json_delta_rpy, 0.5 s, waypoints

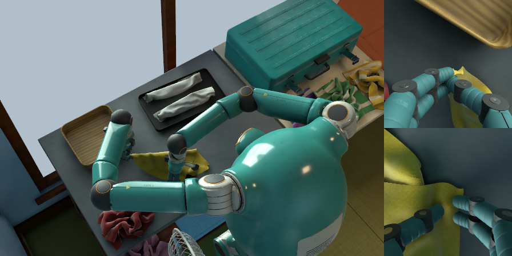R 298 214 807, -2 3 -100, -66 75 3, 10, tips 0 -13 143, 12 14 145, -12 13 145. L 446 346 875, -1 3 -100, 49 -87 -3, 0, tips 0 5 146, 12 -1 146, -12 -3 148. Base. Camera -393 620 2466, 43 -29 -85, -53 -85 2

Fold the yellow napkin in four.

{"right": {"position": {"x": 0.4, "y": -0.2, "z": -8.0}, "rotation": {"roll": 0.0, "pitch": -0.1, "yaw": 0.0}, "grip": 0.18, "thumb": {"thumb_x": 0.0, "thumb_y": -7.1, "thumb_z": 2.7}, "index": {"index_x": 0.0, "index_y": 5.7, "index_z": 1.3}, "middle": {"middle_x": 0.0, "middle_y": 6.0, "middle_z": 1.4}}, "left": {"position": {"x": 0.0, "y": -0.1, "z": 0.1}, "rotation": {"roll": 0.0, "pitch": 0.0, "yaw": -0.1}, "thumb": {"thumb_x": 0.0, "thumb_y": -26.2, "thumb_z": -16.4}, "index": {"index_x": 0.0, "index_y": 19.3, "index_z": -11.1}, "middle": {"middle_x": 0.0, "middle_y": 22.8, "middle_z": -12.8}}, "base": {"forward": -0.1, "left": -0.1, "turn_left": 0.0}}
